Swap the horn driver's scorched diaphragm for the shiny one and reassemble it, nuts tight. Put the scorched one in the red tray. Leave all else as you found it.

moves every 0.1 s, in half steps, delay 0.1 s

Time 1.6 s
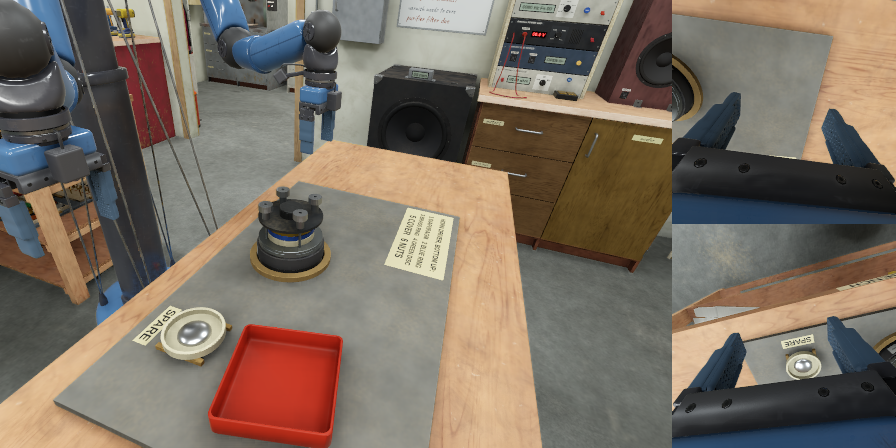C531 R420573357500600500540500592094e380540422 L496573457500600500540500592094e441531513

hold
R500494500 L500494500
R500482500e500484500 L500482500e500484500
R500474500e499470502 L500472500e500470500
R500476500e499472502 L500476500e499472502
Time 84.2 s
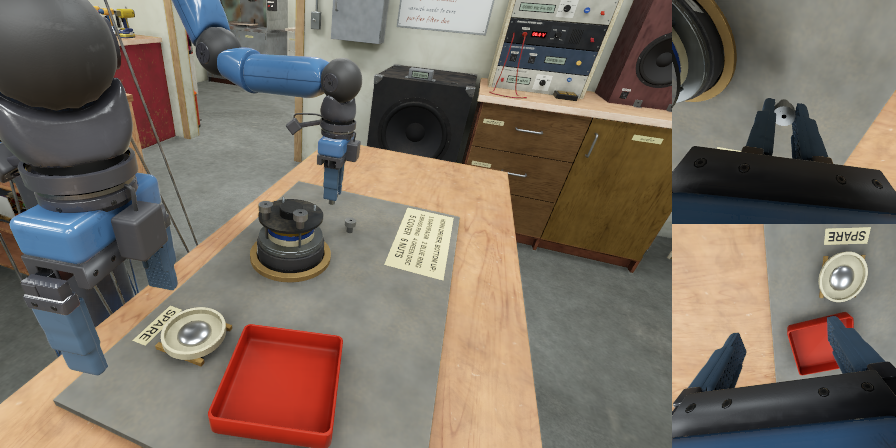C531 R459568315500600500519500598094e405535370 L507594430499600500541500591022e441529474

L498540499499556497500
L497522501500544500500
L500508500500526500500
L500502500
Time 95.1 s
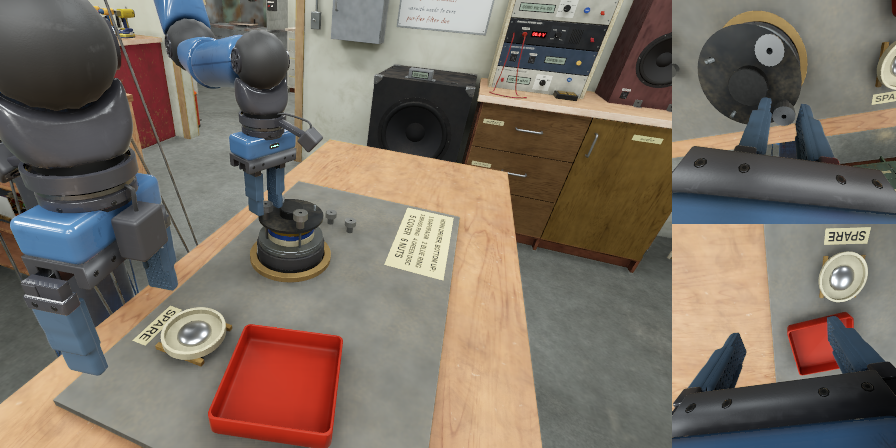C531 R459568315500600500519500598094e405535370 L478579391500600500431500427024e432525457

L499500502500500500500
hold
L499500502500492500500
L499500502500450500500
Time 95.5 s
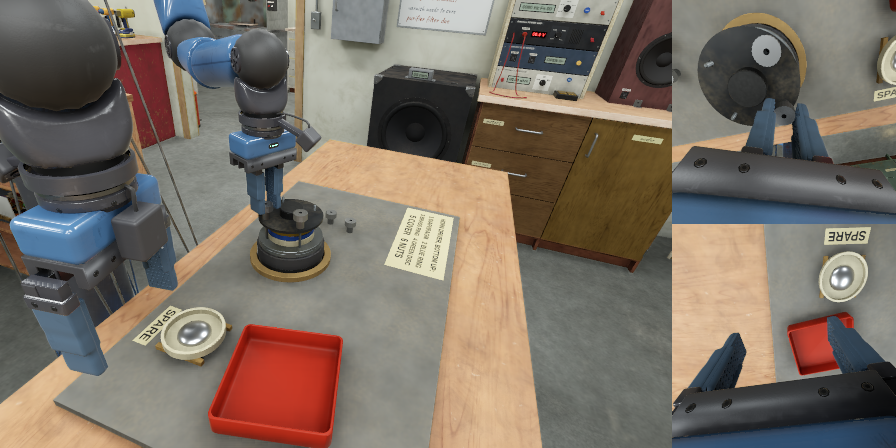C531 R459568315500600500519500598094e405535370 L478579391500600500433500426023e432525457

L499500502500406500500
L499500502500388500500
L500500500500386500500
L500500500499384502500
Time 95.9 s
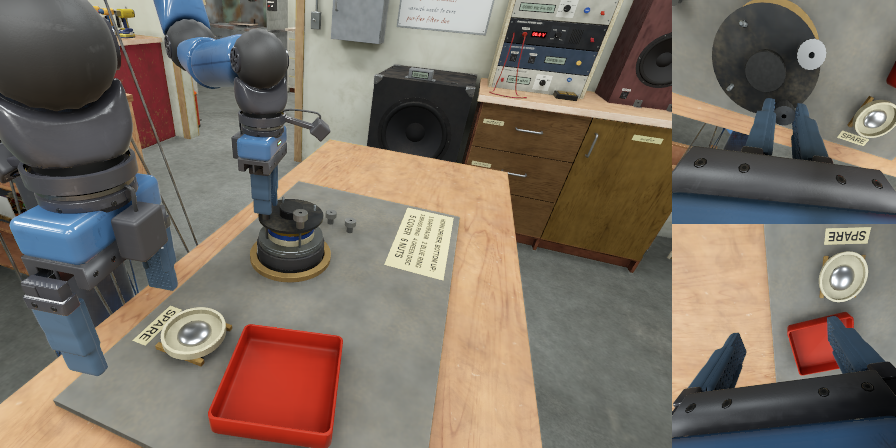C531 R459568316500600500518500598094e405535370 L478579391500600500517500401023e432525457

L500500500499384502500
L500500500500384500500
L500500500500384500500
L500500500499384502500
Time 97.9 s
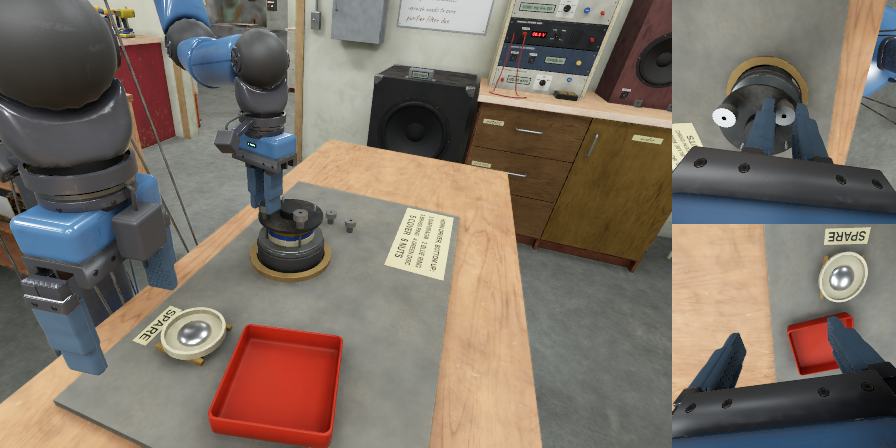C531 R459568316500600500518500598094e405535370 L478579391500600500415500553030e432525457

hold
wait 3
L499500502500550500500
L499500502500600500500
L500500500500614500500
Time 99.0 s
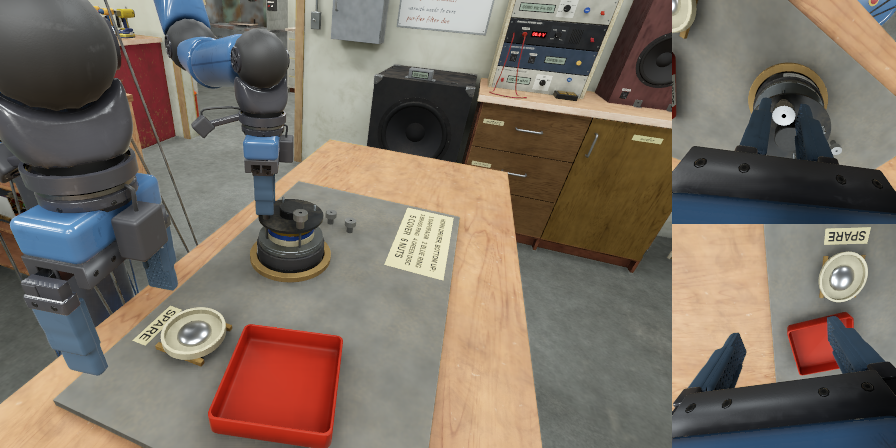C531 R459568316500600500518500598094e405535370 L478579392500600500515500599030e432525457

L500500500500616500500
L499500502500614500500
L499498502500614500500
L500498500500616500500
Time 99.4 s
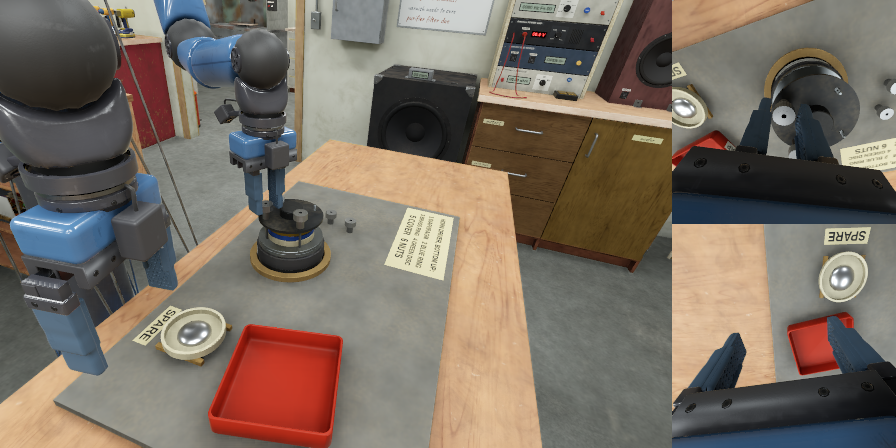C531 R459568316500600500518500598094e405535370 L477579392500600500586500551030e432525457

L500500500500616500500
L500500500500616500500
L498500499500616500500
L498500499498616499500
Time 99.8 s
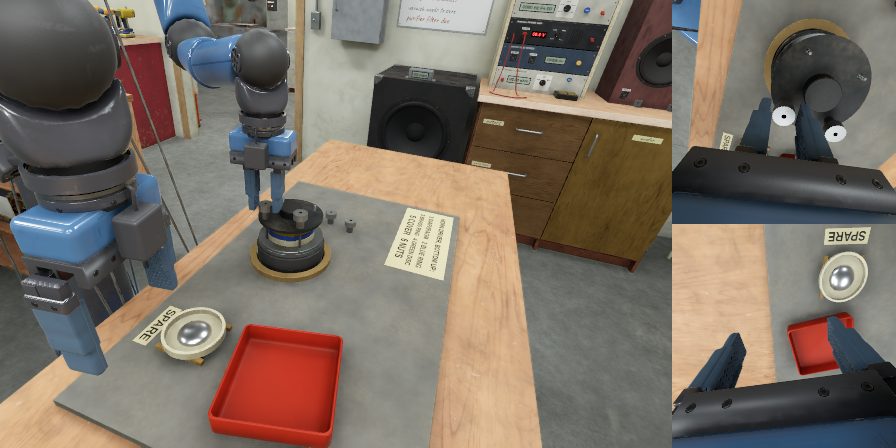C531 R459568316500600500518500598094e405535370 L478579392500600500594500465030e432525457

L499500502498616499500
L499498502501616498500
L500498500501616498500
L500500500500616500500
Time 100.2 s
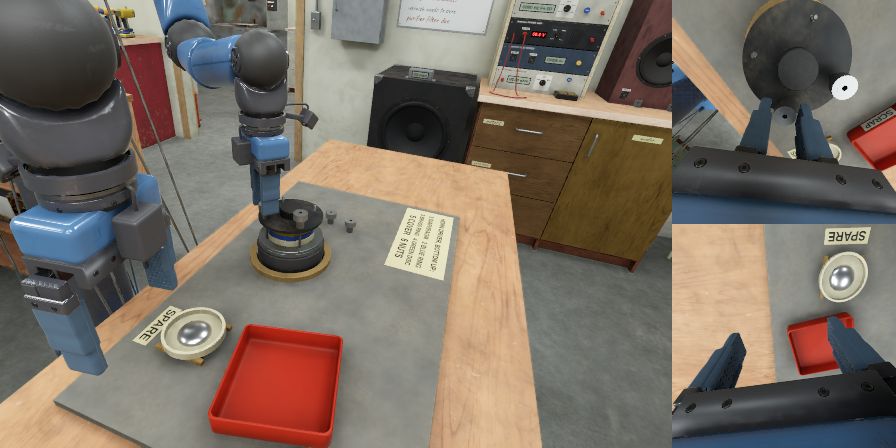C531 R459568316500600500519500598094e405535370 L477579392500600500531500405030e432525457

L500500500500614500500
L500498500500614500500
L500498500500608500470
L500500500500566500500
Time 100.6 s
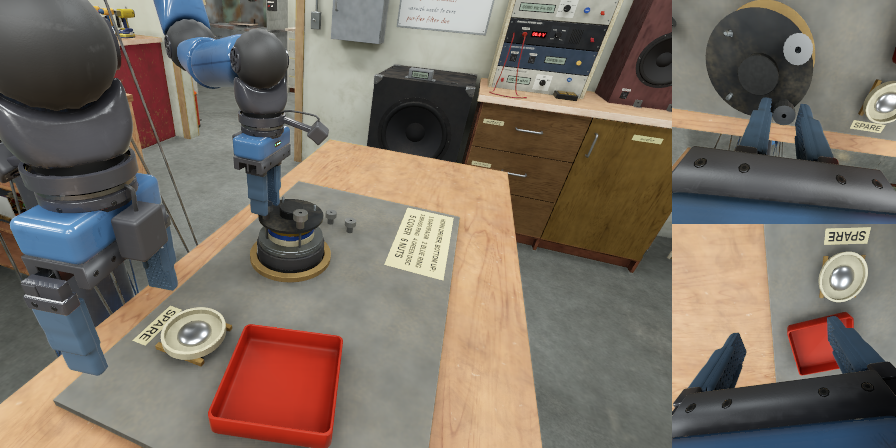C531 R459568315500600500518500598094e405535370 L477579391500600500446500416030e432525457

L500500500500522500500
hold
hold
hold
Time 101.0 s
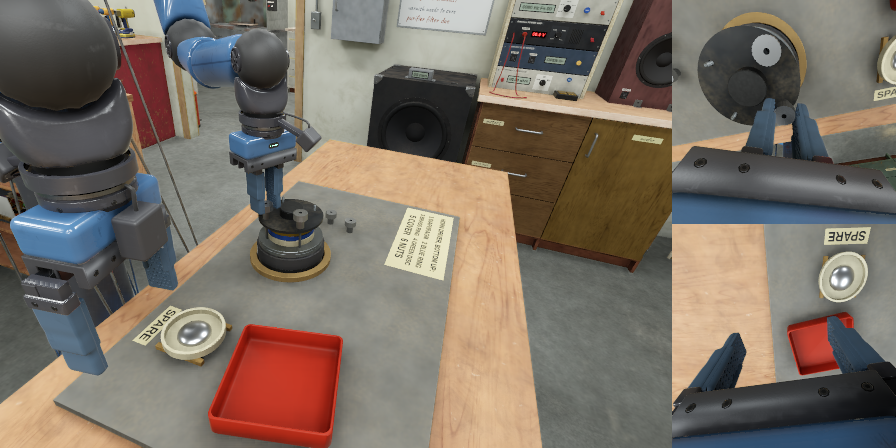C531 R459568316500600500518500598094e405535370 L477579391500600500431500428022e432525457

L500500500500492500500
L500500500500450500500
L500500500500406500500
L500500500500388500500
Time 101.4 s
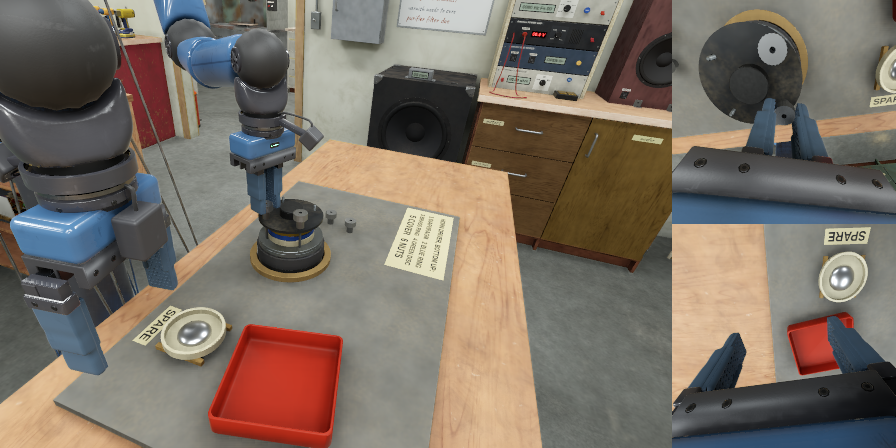C531 R459568316500600500518500598094e405535370 L477579391500600500453500412022e432525457

L500500500500386500500
L500500500500386500500
L500500500500384500500
L500500500500384500500
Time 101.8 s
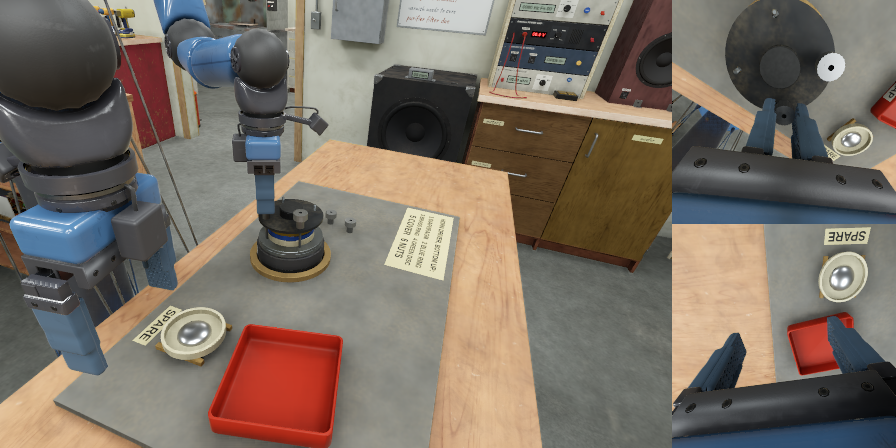C531 R459568316500600500519500598094e405535370 L477579391500600500538500407022e432525457

L500500500500384500500
L499500502500384500500
L499500502500384500500
L499500502500384500500
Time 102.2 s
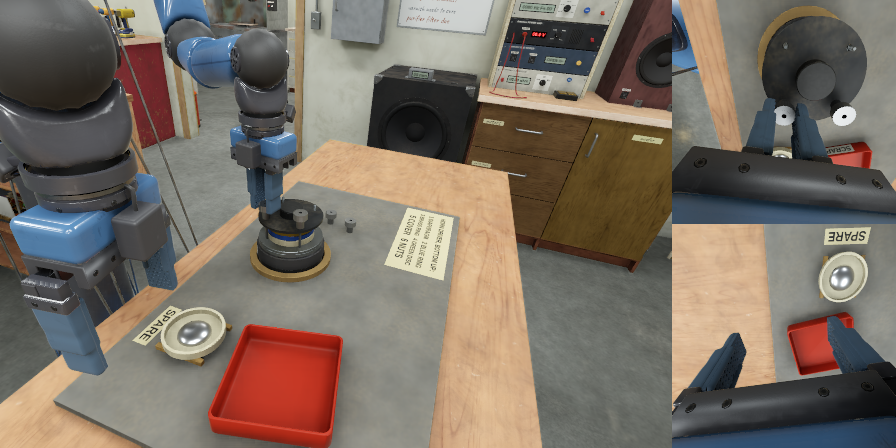C531 R459568315500600500519500598094e405535370 L478579391500600500596500472022e432525457

L499500502500384500500
L499500502500384500500
L500500500500384500500
L500500500500384500500
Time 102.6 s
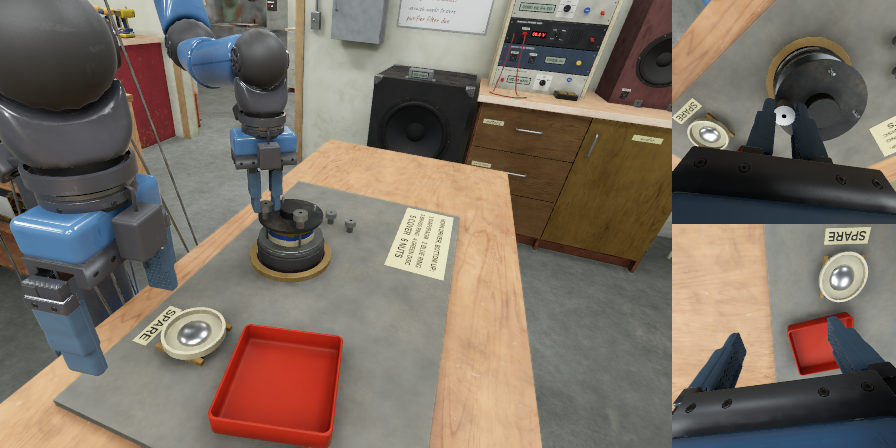C531 R459568315500600500519500598094e405535370 L478579391500600500582500557022e432525457

L499500502500384500500
L499500502500384500500
L499500502500384500500
L499500502500386500500
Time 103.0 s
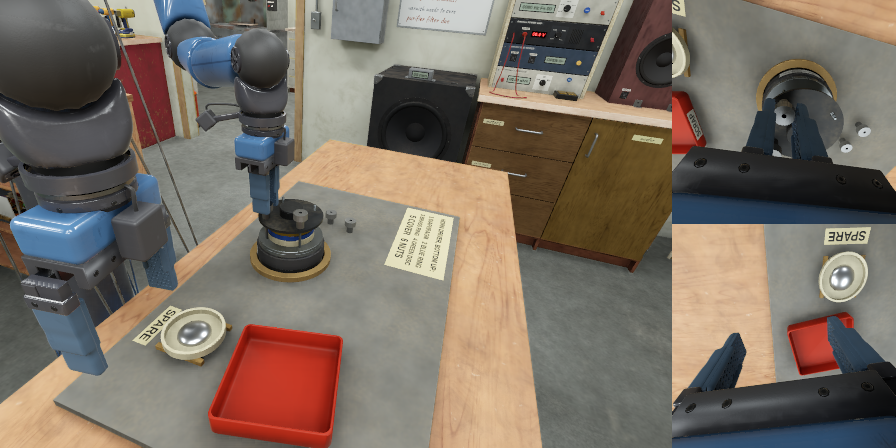C531 R459568315500600500519500598094e405535370 L478579391500600500507500600022e432525457

L499500502500386500500
L500500500500384500500
L500500500500392500510
L500500500500434500508
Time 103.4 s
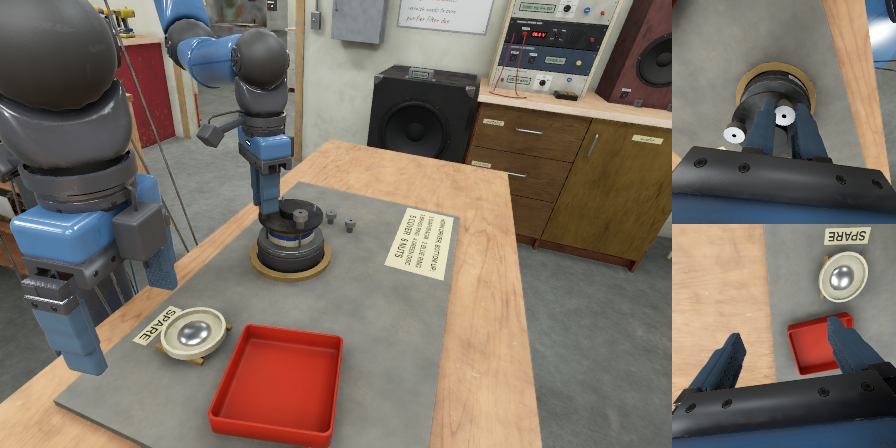C531 R459568316500600500518500598094e405535370 L478579391500600500428500569022e432525457

L500500500500478500500
hold
hold
hold
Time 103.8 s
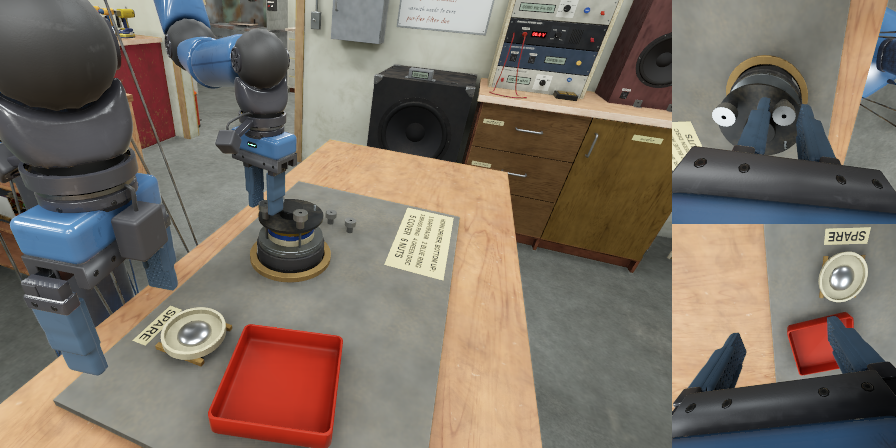C531 R459568316500600500518500598094e405535370 L478579391500600500416500554032e432525457

hold
hold
hold
L500498500498548499500
L499498502498598499500
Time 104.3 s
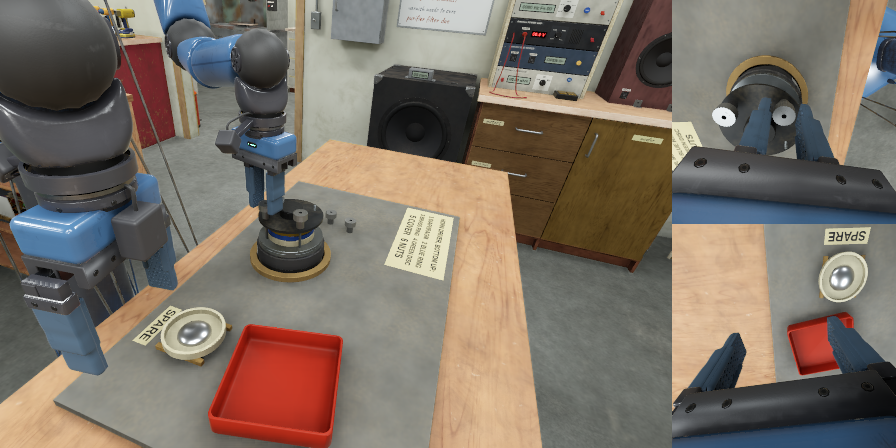C531 R459568316500600500518500598094e405535370 L478579391500600500419500558030e432525457

L499500502500614500500
L500500500501616498500
L500498500501616498500
L498498499500616500500
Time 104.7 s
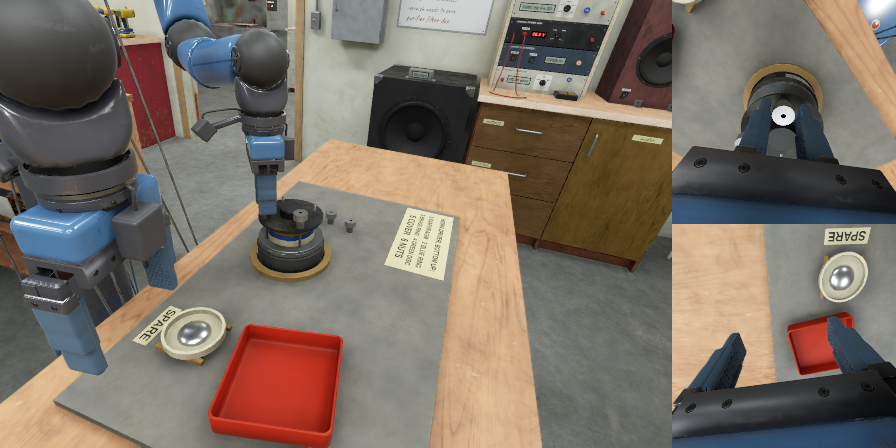C531 R459568316500600500519500598094e405535370 L478579392501600500493501600030e431526457

L498500499500616500500
L500500500500614500500
L500500500500616500500
L500498500501616498500
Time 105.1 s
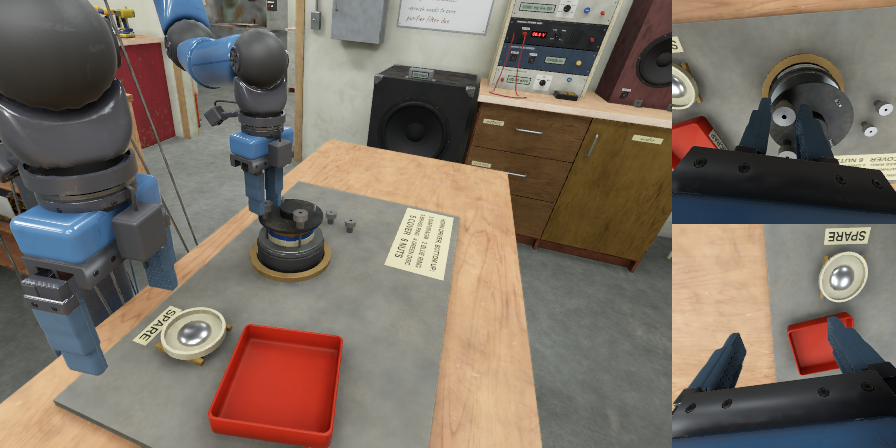C531 R459568316500600500519500598094e405535370 L477579391500600499573501569030e432525457

L500500500501616498500
L499500502500616500500
L499498502500616500500
L500500500501614498500
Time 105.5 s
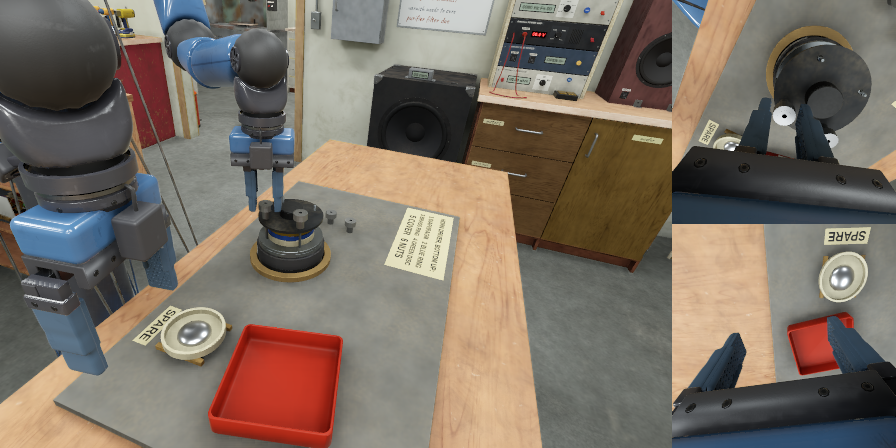C531 R459568315500600500518500598094e405535370 L477578392500600499599500486030e432525457

L500500500501614498500
L500498500500616500500
L500498500500616500500
L500500500500616500500
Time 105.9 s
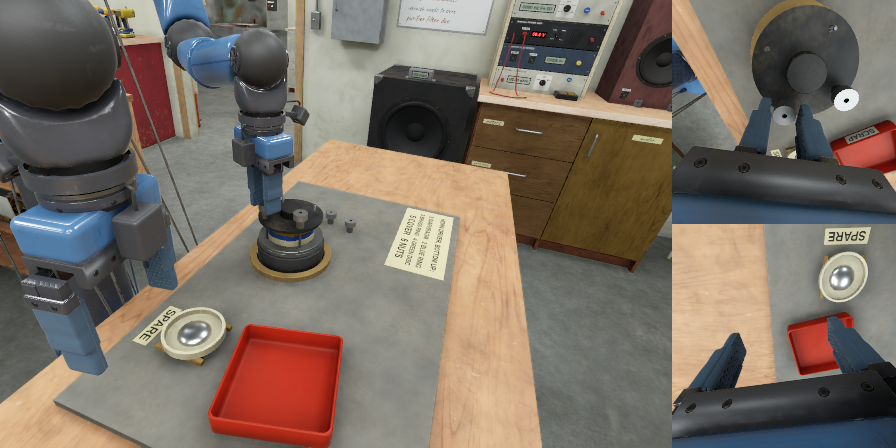C531 R459568316500600500519500598094e405535370 L477578391500600500542500409030e432525457

L500500500500616500500
L500500500500616500500
L499500502500616500500
L499500502498608499470
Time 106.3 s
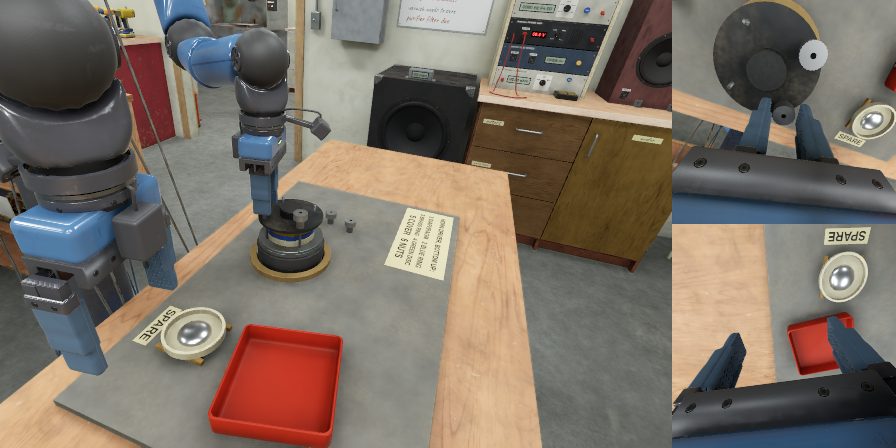C531 R459568316500600500519500598094e405535370 L478578391500600500465500406030e432525457

L500500500498566499500
hold
L500498500
hold
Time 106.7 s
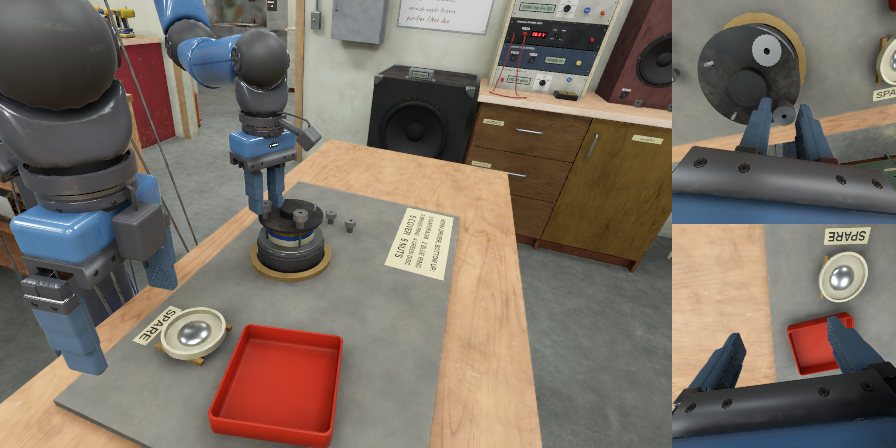C531 R459568316500600500519500598094e405535370 L478579391500600499431499427023e432525457

hold
L499498502500492500500
L500498500500452500500
L500498500500408500500
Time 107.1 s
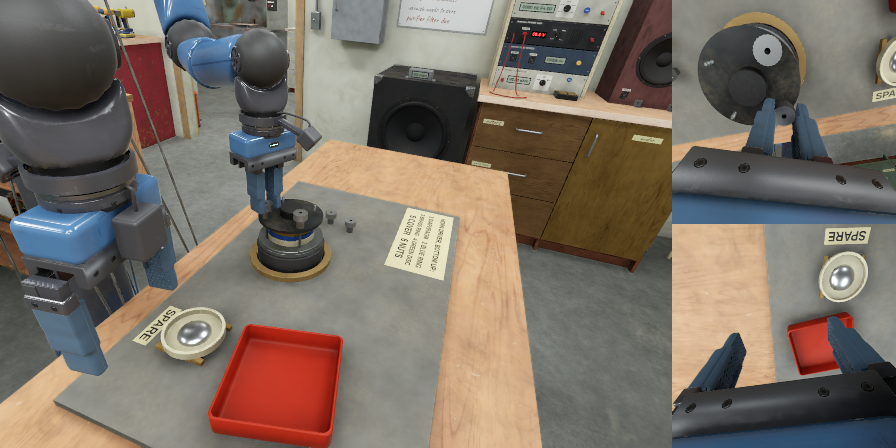C531 R459568315500600500519500598094e405535370 L478579391500600499437499422023e432526457

L500498500500388500500
L500498500500384500500
L500498500500384500500
L499498502499384502500
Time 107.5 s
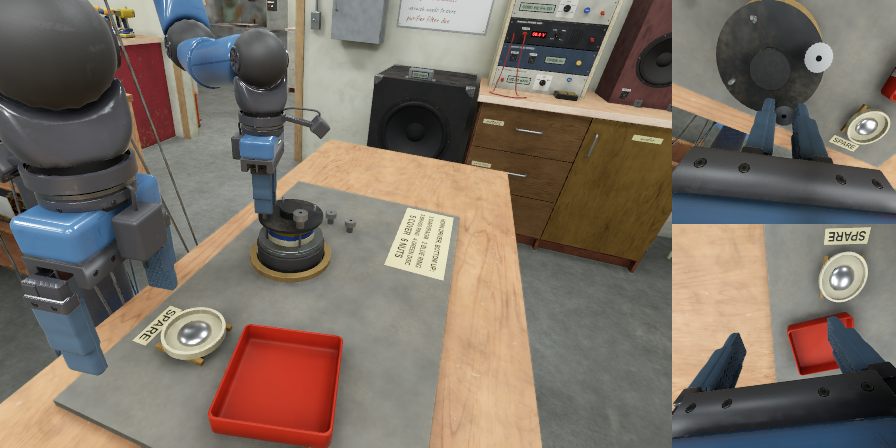C531 R459568316500600500518500598094e405535370 L478579391501600500517499401023e431525457

L499498502499384502500
L500498500499384502500
L500498500499384502500
L500498500499386502500
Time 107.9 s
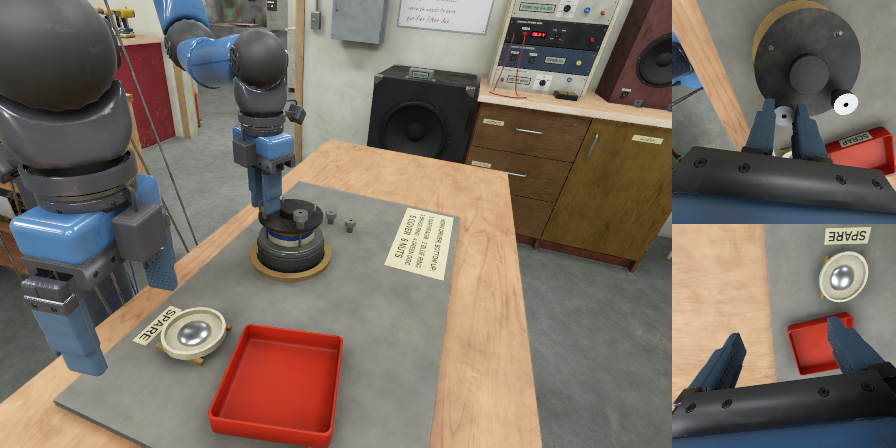C531 R459568315500600500519500598094e405535370 L478579391501600500587499452023e432525457

L500498500499386502500
L500498500497384501500
L500498500497384501500
L500498500497384501500
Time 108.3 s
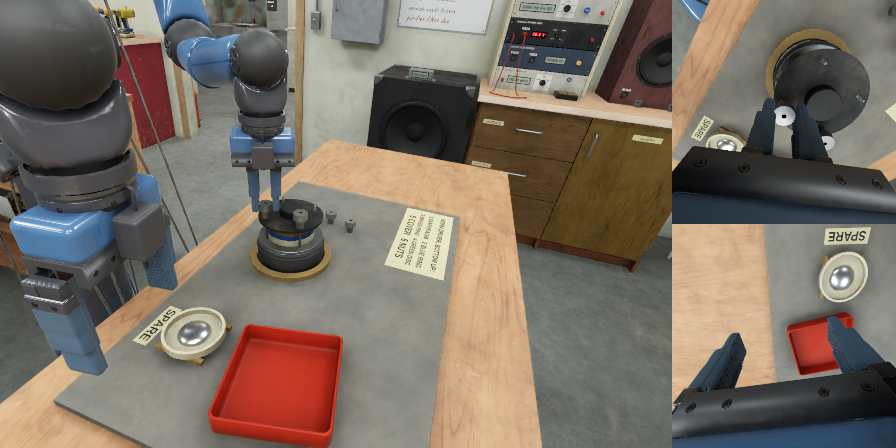C531 R459568315500600500518500598094e405535370 L478578391500600500593499537023e432525457

L500498500497384501500
L500498500497384501500
L500498500497384501500
L500498500497384501500
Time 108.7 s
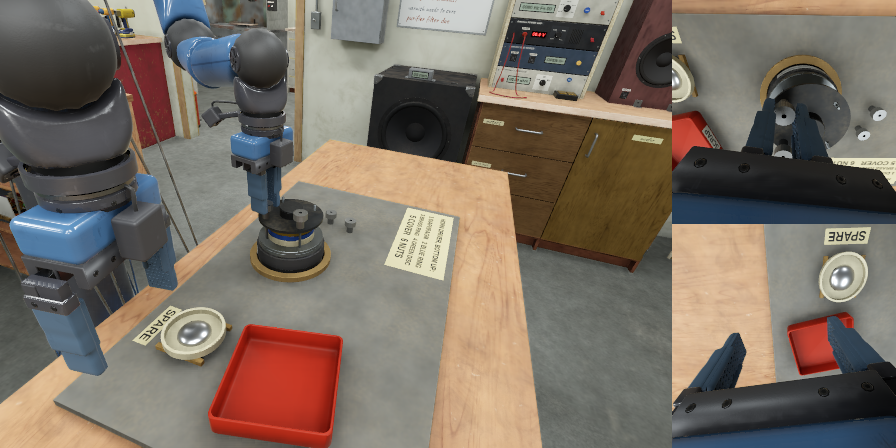C531 R459568315500600500519500598094e405535370 L478578391500600501529499596023e432525457

L500498500497384501500
L500498500498384499500
L500498500498384499500
L500498500498392499510
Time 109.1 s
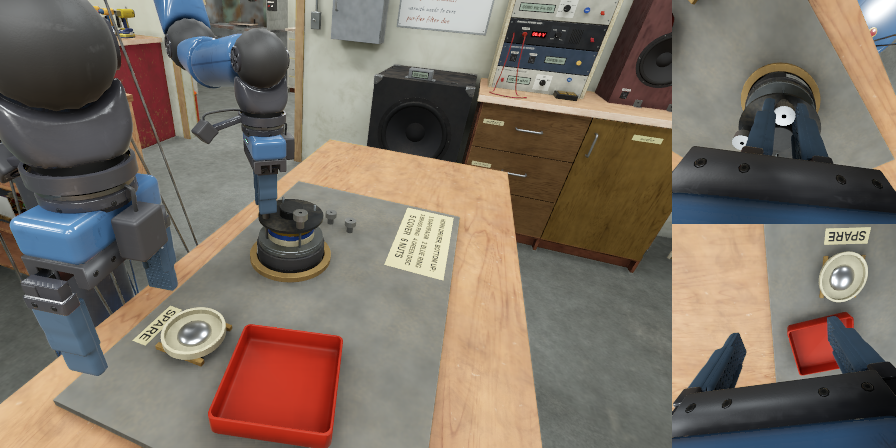C531 R459568315500600500518500598094e405535370 L478578391500600501444499583023e432525457

L500498500498434499508
L500498500498478499500
hold
hold
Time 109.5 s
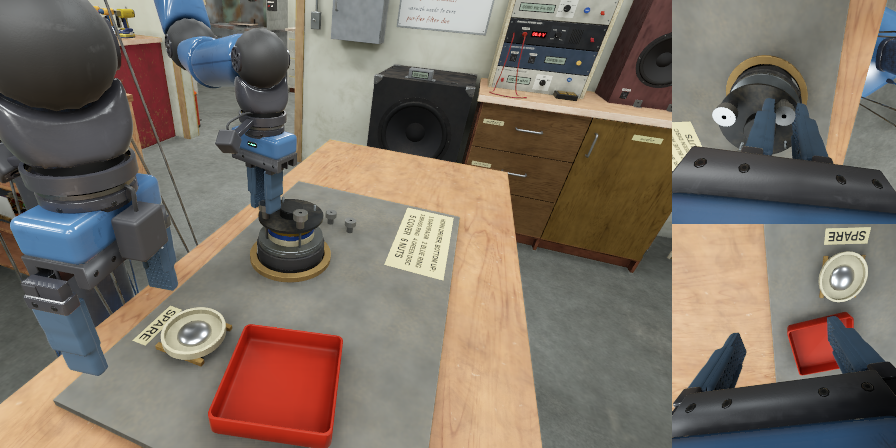C531 R459568315500600500518500598094e405535370 L478578391500600500415499553027e432525457

hold
hold
hold
L497500501500550500500
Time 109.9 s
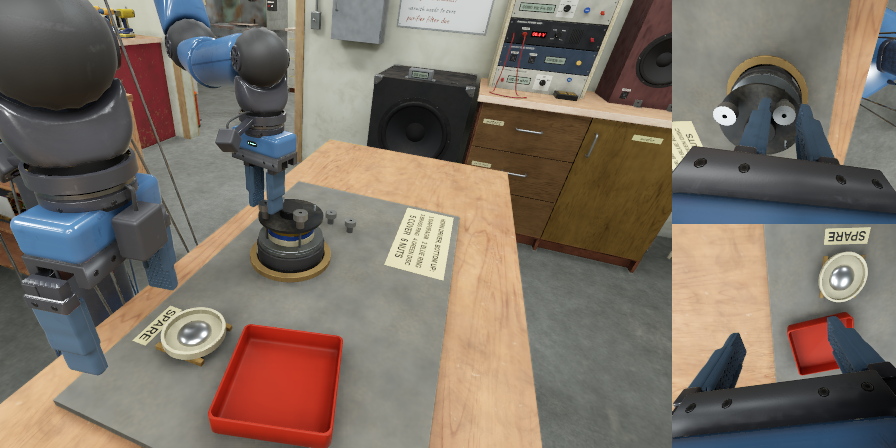C531 R459568316500600500518500598094e405535370 L478578391500600500416500554031e432525457

L499500502500600500500
L500500500500614500500
L500500500500614500500
L500498500500616500500
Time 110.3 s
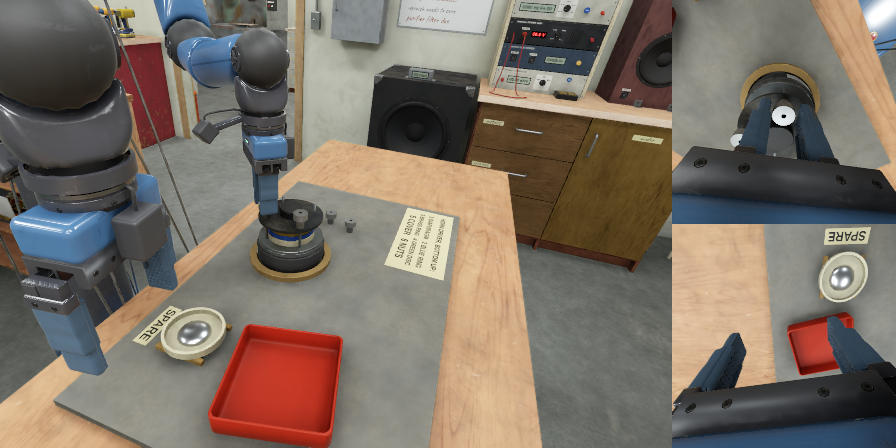C531 R459568316500600500519500598094e405535370 L477578391500600500481500598031e432525457

L500500500500616500500
L500500500500616500500
L499500502500616500500
L499498502498616499500
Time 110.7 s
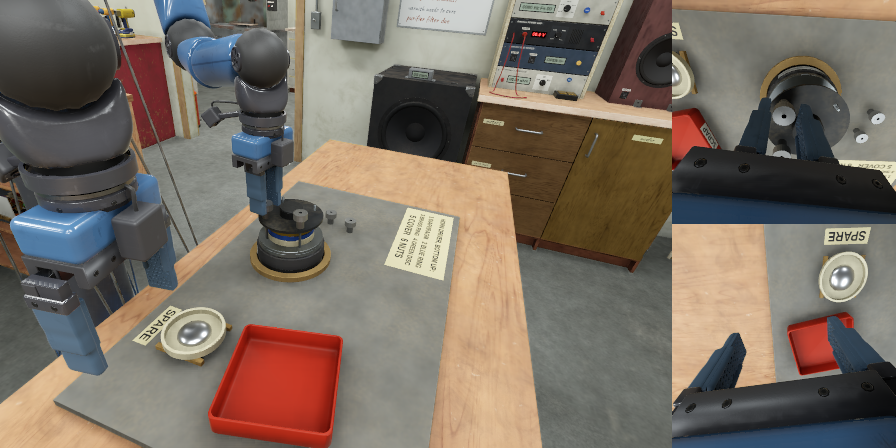C531 R459568315500600500518500598094e405535370 L477578392500600500565500576031e432525457

L500500500498616499500
L500500500501614498500
L500498500501614498500
L498498499500616500500
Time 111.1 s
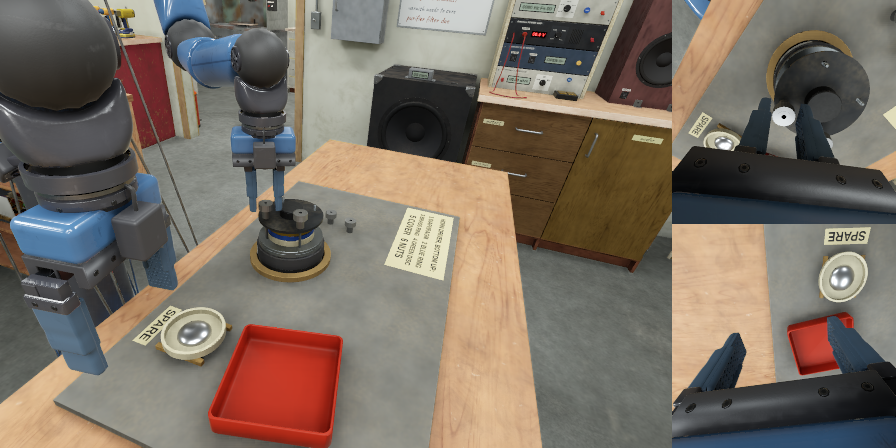C531 R459568316500600500519500598094e405535370 L477578392500600500600500498031e432525457

L500500500500616500500
L500500500501616498500
L500498500501616498500
L500498500500616500500
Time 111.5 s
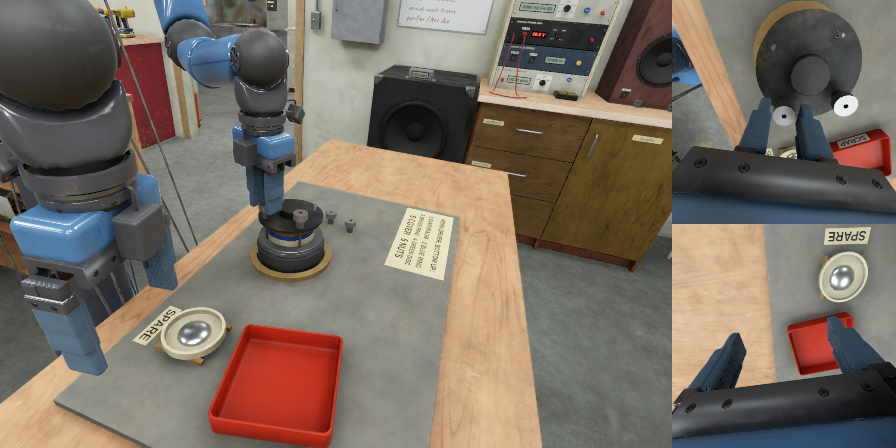C531 R459568316500600500519500598094e405535370 L477578391500600500560500420031e432525457

L499500502500616500500
L499500502500616500500
L500500500500614500500
L500500500500614500500
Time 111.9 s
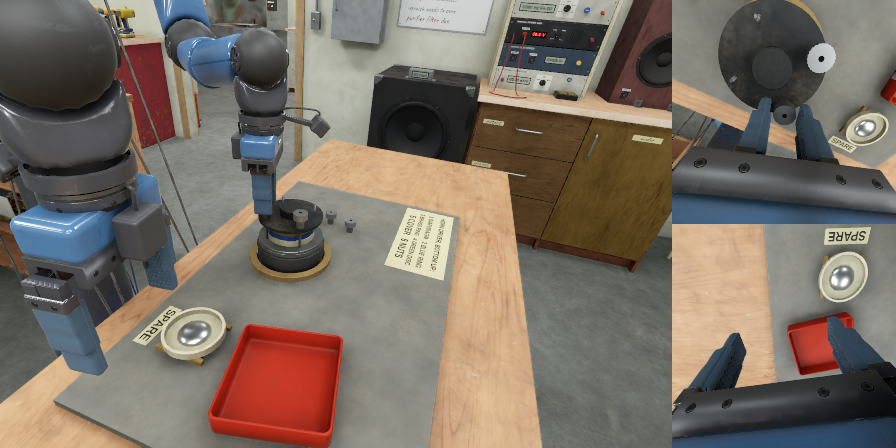C531 R459568316500600500519500598094e405535370 L477578392500600500476500403031e432525457

L500500500500608500469
L498500499500568500500
hold
hold
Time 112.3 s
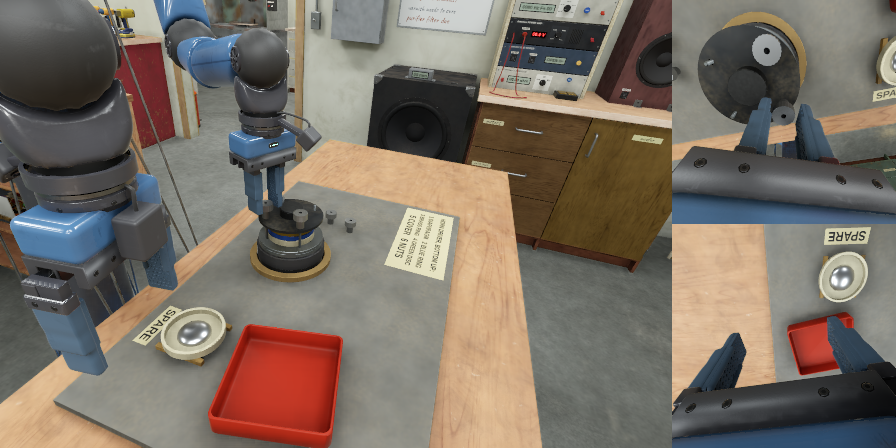C531 R459568316500600500519500598094e405535370 L477578391500600500431500428031e432525457

hold
hold
L499498502498492499500
L499498502498450499500
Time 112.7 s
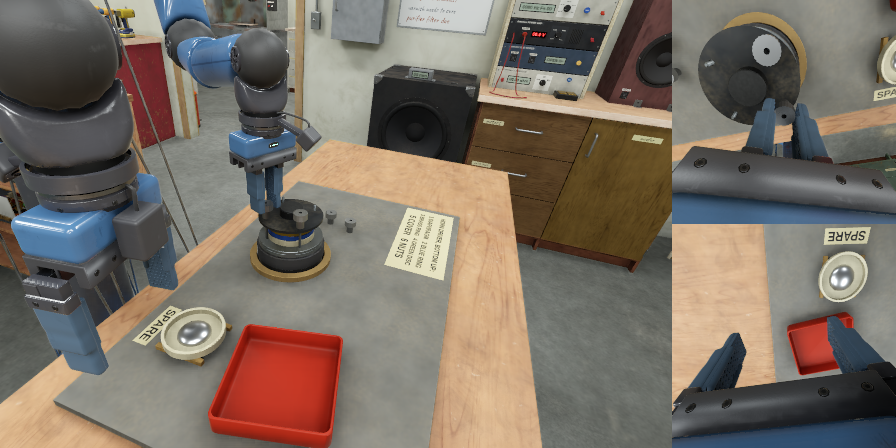C531 R459568316500600500518500598094e405535370 L477578391500600500433500426023e432525457

L499498502500406500500
L498498499499388502500
L498498499499386502500
L498498499499384502500
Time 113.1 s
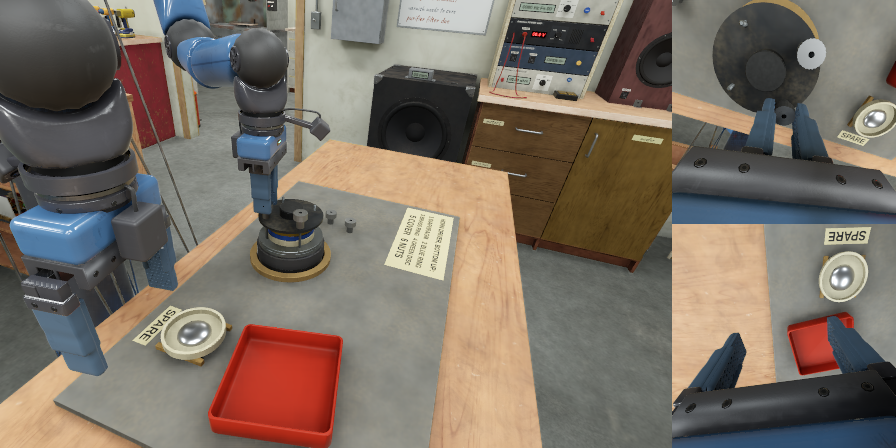C531 R459568316500600500518500598094e405535370 L477578391500600500517500401023e432525457

L499498502499384502500
L499498502497384501500
L499498502498384499500
L497498501498386499500
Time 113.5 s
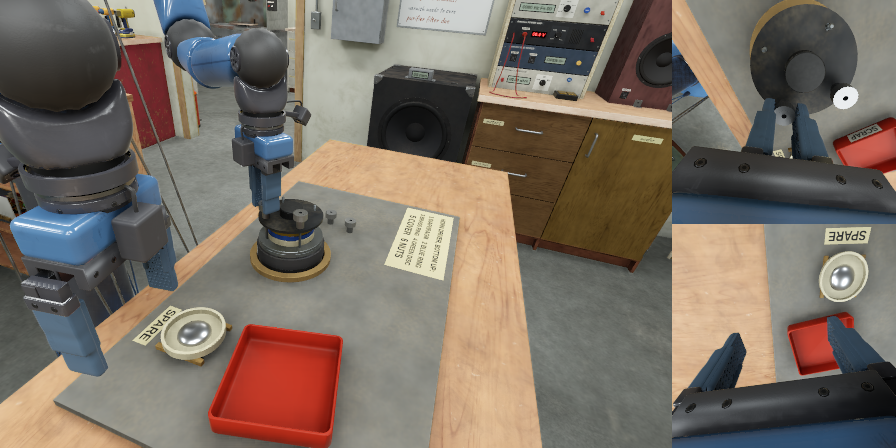C531 R459568315500600500519500598094e405535370 L477578391500600500581500442023e432525457

L497498501498384499500
L500498500498384499500
L499498502498384499500
L499498502498384499500
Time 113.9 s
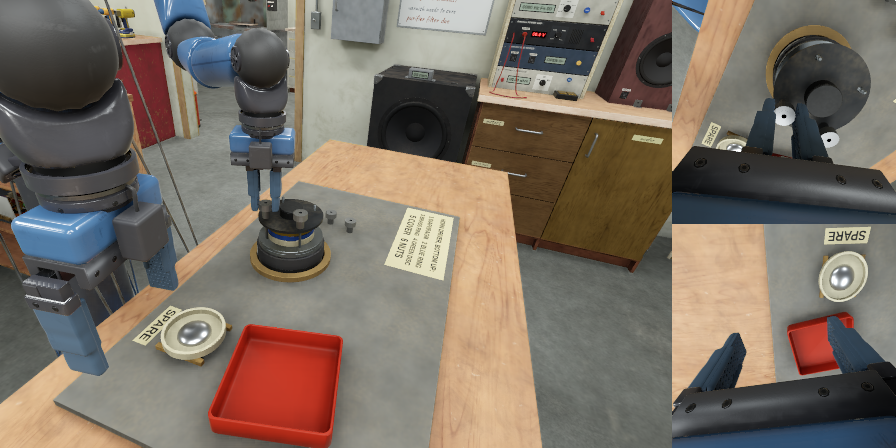C531 R459568315500600500519500598094e405535370 L478578391500600500596500527023e432525457

L499498502498384499500
L497498501500384500500
L497498501500384500500
L497498501500386500500
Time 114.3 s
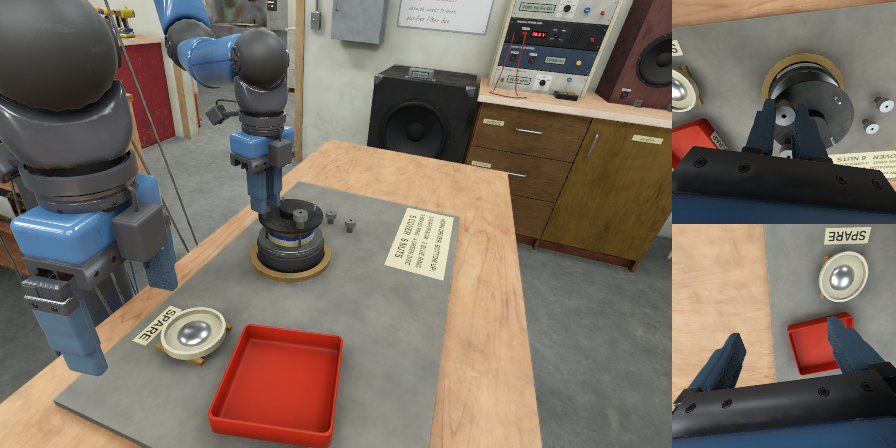C531 R459568316500600500518500598094e405535370 L478578391500600500529500596023e432525457

L499498502500386500500
L499498502500384500500
L499498502500384500500
L497498501500384500500
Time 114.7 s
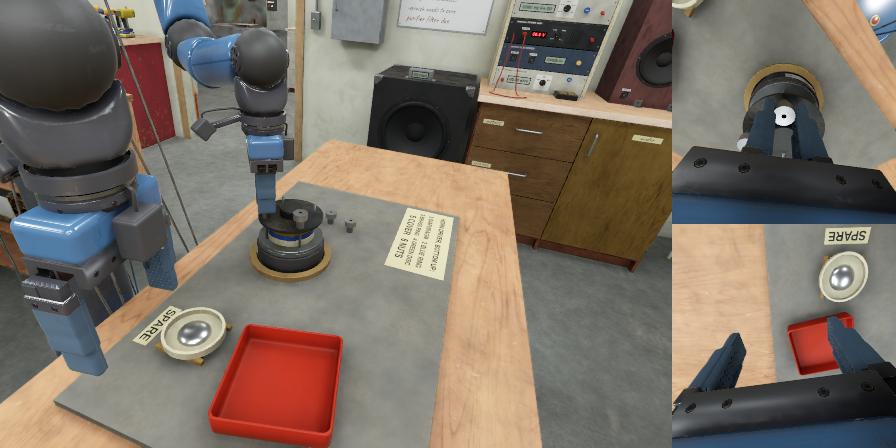C531 R459568315500600500519500598094e405535370 L478578391500600500444500583023e432525457

L497498501500392500510
L497498501500434500507
L497498501500478500500
hold
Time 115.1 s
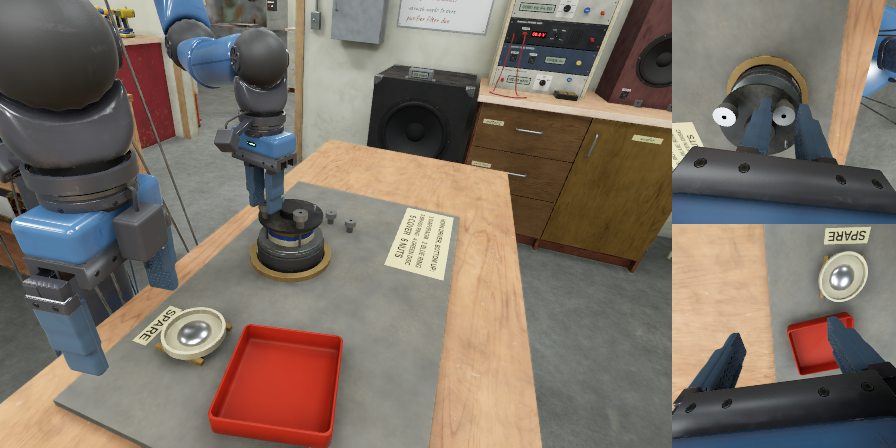C531 R459568316500600500518500598094e405535370 L477578392500600500416500554030e432525457

L500500500
hold
hold
hold
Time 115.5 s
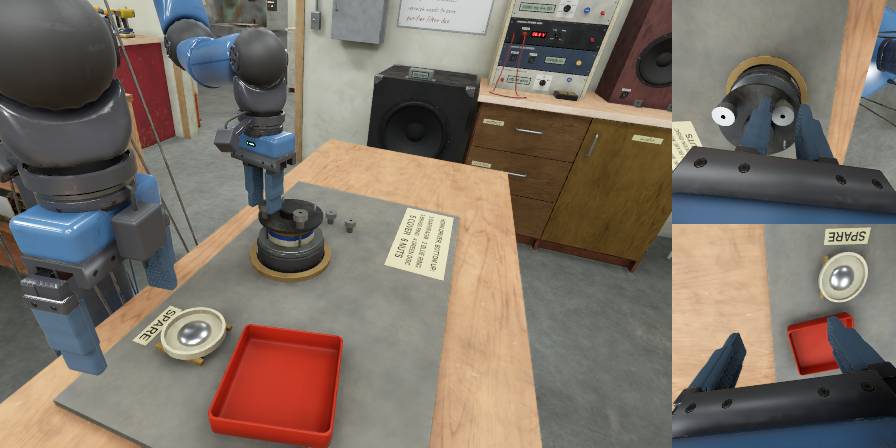C531 R459568316500600500519500598094e405535370 L477578392500600500416500554030e432525457

hold
L500498500500550500500
L500498500500598500500
L500500500500614500500
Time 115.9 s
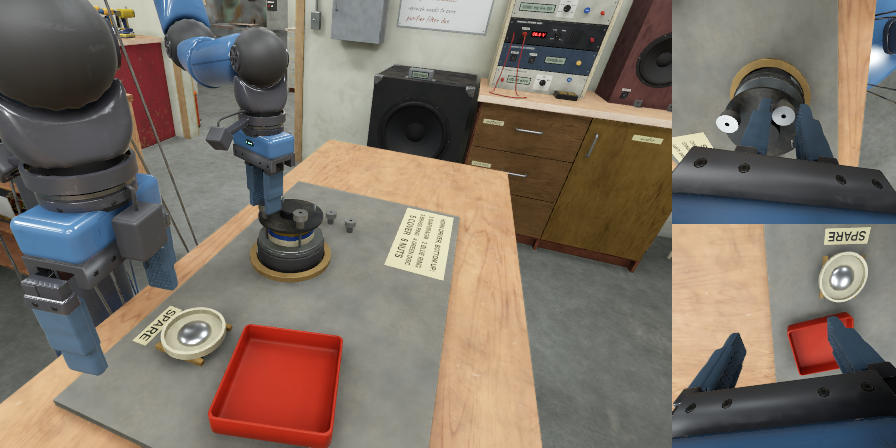C531 R459568316500600500519500598094e405535370 L477578391500600500441500581030e432525457

L500500500500616500500
L499500502500616500500
L499500502500614500500
L500500500500614500500
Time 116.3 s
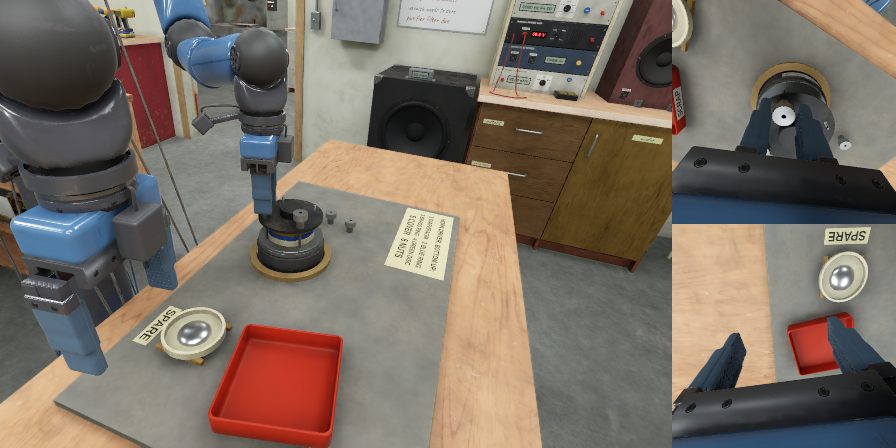C531 R459568315500600500518500598094e405535370 L477578392500600500526500597030e432525457

L500498500500616500500
L500498500500616500500
L500500500500616500500
L500500500500616500500
